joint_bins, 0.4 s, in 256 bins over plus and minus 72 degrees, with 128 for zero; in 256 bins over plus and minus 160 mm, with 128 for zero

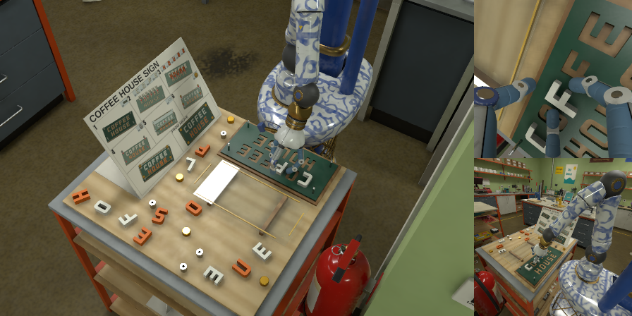R joints 7 4 38 141 -46 22 -103, 397 125 47, 40 -4 -91, -91 9 -41, 48, tips 0 -33 147, 28 15 146, -27 16 146. Torso joints 484. Base. Camera 1217 479 1209, -53 -32 -79, -54 84 1

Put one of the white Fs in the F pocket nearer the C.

129 127 129 128 132 128 124 91 128 128 128 129 128 128 128 128 128 128 128 128 128
